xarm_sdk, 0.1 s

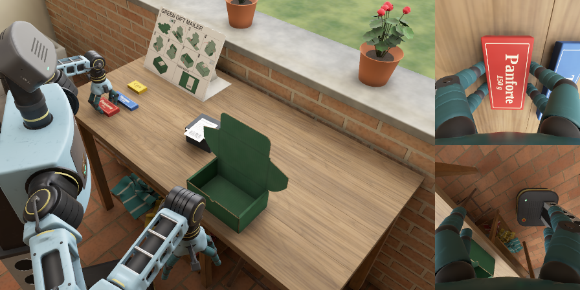R 338 -323 182, -1 -1 -100, -100 0 1, 112, tips 19 -66 131, 19 66 131, -19 66 131, -19 -66 131. L 171 601 15, 0 -1 -100, 87 50 0, 52, tips 19 34 130, 19 -34 131, -19 -34 131, -19 34 131. Base. Camera 271 -815 1045, 20 70 -69, 96 -28 0
right.set_servo_cartesian([338.3, -322.7, 182.3, 179.4, -0.4, -89.9])
right.set_gripper_position(850)
right.move_thumb(18.5, -66.2, 130.8)
right.move_index(18.6, 65.8, 131.4)
right.move_middle(-18.6, 66.5, 131.1)
right.move_ring(-18.6, -65.9, 131.2)
left.set_servo_cartesian([170.6, 600.8, 15.3, -179.8, 0.3, 119.9])
left.set_gripper_position(393)
left.move_thumb(18.8, 33.6, 130.5)
left.move_index(18.6, -34.2, 130.8)
left.move_middle(-18.6, -34.1, 130.9)
left.move_ring(-18.6, 33.7, 130.9)
base.move(0.0, 0.0, 0.0)

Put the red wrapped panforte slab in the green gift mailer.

right.set_servo_cartesian([338.2, -322.7, 182.3, 179.4, -0.3, -89.9])
right.move_thumb(18.5, -66.4, 130.7)
right.move_index(18.6, 65.7, 131.4)
right.move_middle(-18.6, 66.3, 131.2)
right.move_ring(-18.6, -65.8, 131.3)
left.set_servo_cartesian([170.7, 600.5, 27.2, -179.8, 0.2, 119.9])
left.set_gripper_position(279)
left.move_thumb(18.8, 13.6, 125.5)
left.move_index(18.6, -0.2, 119.9)
left.move_middle(-18.6, -0.1, 119.9)
left.move_ring(-18.6, 0.7, 119.9)
base.move(0.0, -0.1, 0.0)
